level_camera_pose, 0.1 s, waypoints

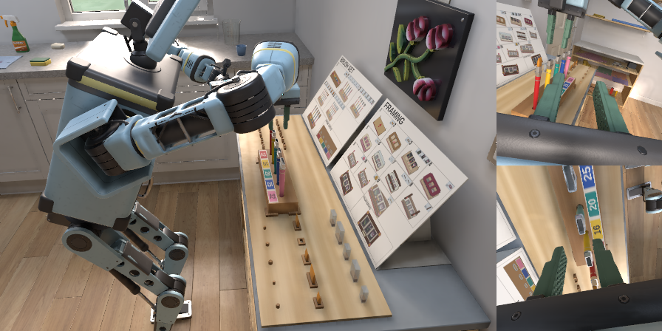R 77 495 965, 0 100 1, -100 0 -8, 33. L -63 493 1182, 33 -4 -94, -94 -1 -33, 36. Base. Camera 1559, -1 55 83, 100 2 0
R519624491500600501400500492033 L484623546533496406406499467036 B500500500

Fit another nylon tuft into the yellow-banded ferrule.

R522624473499600501400500493033 L485623546
